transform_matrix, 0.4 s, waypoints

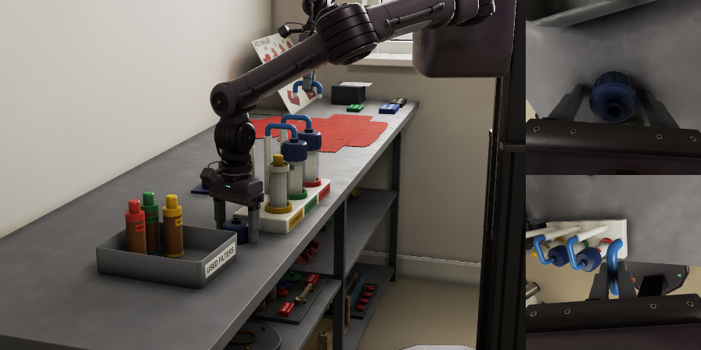R 381 -157 252, 12 39 -91, -27 -87 -41, 11. L 525 269 17, 0 0 -100, 79 -61 0, 80. Base. Camera 375 1831 582, 6 -96 -27, -100 -6 -1
right matrix: 0.954 -0.274 0.124 0.381 -0.300 -0.871 0.390 -0.157 0.001 -0.409 -0.913 0.252; gripper: 0.011
left matrix: 0.613 0.790 0.001 0.525 0.790 -0.613 -0.002 0.269 -0.001 0.001 -1.000 0.017; gripper: 0.080
base: 0.000 0.000 0.000

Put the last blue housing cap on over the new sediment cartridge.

right matrix: 0.954 -0.274 0.124 0.380 -0.300 -0.870 0.390 -0.157 0.001 -0.409 -0.912 0.252; gripper: 0.000
left matrix: 0.613 0.790 -0.001 0.526 0.790 -0.613 -0.001 0.269 -0.002 0.000 -1.000 0.016; gripper: 0.052
